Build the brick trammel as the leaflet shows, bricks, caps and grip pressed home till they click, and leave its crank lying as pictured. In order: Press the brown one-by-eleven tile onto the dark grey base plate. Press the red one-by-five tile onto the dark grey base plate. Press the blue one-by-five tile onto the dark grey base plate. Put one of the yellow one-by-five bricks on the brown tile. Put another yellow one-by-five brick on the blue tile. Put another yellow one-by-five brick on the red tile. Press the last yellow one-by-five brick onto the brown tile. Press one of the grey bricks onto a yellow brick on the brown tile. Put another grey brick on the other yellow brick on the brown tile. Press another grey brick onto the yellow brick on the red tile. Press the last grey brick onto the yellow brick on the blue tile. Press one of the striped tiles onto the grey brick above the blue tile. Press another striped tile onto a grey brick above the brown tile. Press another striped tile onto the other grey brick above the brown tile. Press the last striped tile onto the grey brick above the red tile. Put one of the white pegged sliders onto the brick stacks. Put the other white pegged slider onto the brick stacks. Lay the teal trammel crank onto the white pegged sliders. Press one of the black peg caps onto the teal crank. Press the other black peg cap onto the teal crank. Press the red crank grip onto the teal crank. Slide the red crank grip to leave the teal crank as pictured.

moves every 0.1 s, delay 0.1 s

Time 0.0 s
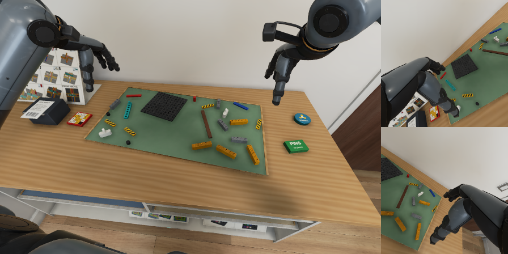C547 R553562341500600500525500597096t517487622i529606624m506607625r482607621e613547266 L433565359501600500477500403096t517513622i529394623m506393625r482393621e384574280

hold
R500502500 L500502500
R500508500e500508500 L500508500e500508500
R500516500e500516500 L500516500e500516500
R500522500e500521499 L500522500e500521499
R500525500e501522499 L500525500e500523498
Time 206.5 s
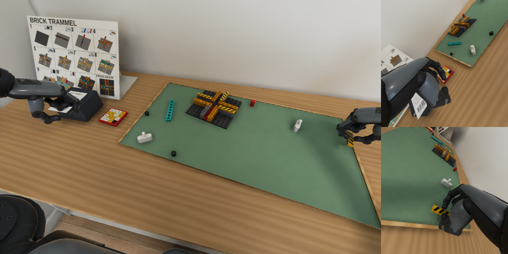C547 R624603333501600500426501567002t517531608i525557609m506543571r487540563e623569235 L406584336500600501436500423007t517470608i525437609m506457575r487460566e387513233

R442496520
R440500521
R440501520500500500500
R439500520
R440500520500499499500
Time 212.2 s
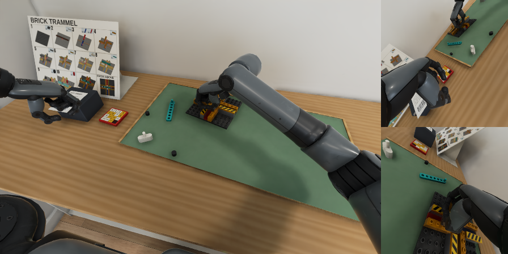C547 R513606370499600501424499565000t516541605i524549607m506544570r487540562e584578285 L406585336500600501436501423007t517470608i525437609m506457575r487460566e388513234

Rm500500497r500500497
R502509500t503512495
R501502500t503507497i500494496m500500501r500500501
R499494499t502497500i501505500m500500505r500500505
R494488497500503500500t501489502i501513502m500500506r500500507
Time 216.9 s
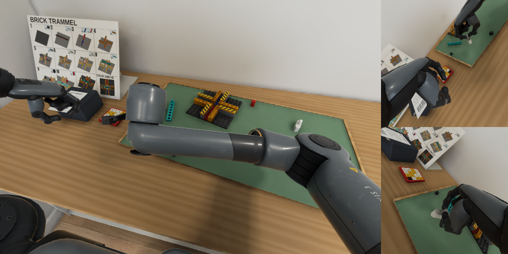C547 R470596343497599512482487598000t517535607i525555609m506544567r487540559e563573292 L406585336500600501436500423007t517470608i525437609m506457575r487460566e388513233

R555500532500482500500e550498484
R554500532500482500500m500500499r500501499e544495483
R555500531500482500500e538492483
R553500530500483501500
R549501528500484501500
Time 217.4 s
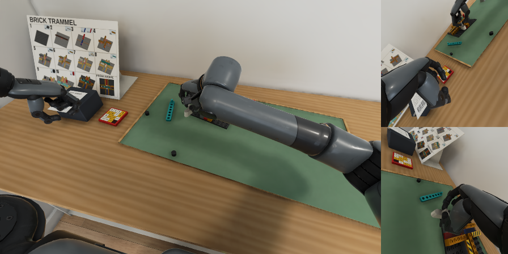C547 R500596361493599511450487586000t517535607i525555609m506544565r487542558e589571284 L406584336500600501436500423007t517470608i525437609m506457575r487460566e387513233

R540503523500487500500
R527504516500491499500
R514503508501495500500
R505502503
hold
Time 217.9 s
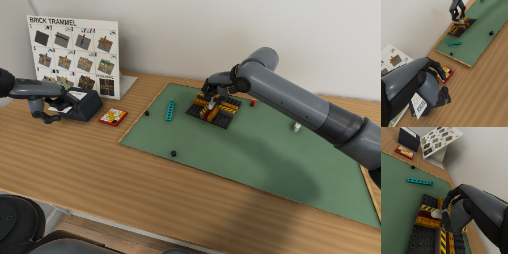C547 R519597371490599510433486573000t517535607i525555609m506544565r487542558e596568280 L406585336500600501436500423007t517470608i525437609m506457575r487460566e387513233

hold
R500502499499506499500
R500504499499511500500
R500505499499508500500
R499505499
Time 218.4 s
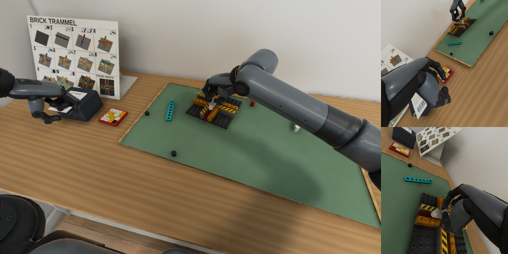C547 R519598372491599510439487578000t517535607i525555609m506544565r487542558e596569280 L406585336500600501436500423007t517470608i525437609m506457575r487460566e387513233

R498504500500501500500
R498504501
R499505501
R500506500
hold
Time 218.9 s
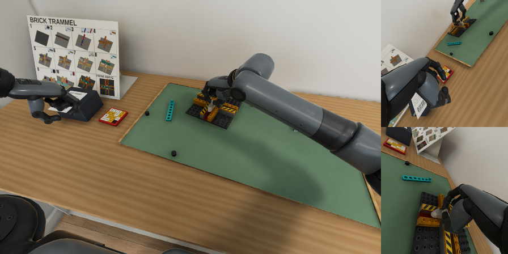C547 R519601372492599510442487580000t517535607i525555609m506544565r487542558e595570280 L406585336500600501436500423007t517470608i525437609m506457575r487460566e387513233

hold
hold
R502501504
R505502508
R508502512
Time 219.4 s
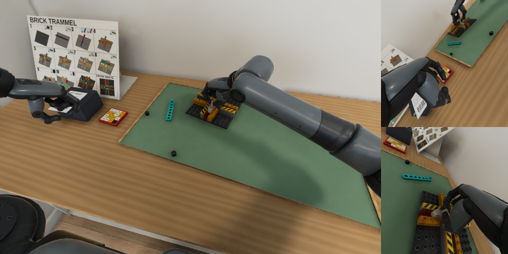C547 R519602372492599510442487580000t517535607i525555609m506544565r487542558e595571280 L406585336500600501436500423007t517470608i525437609m506457575r487460566e387513233

R509502516
R509501517
R508501514
R506501509
R503501504
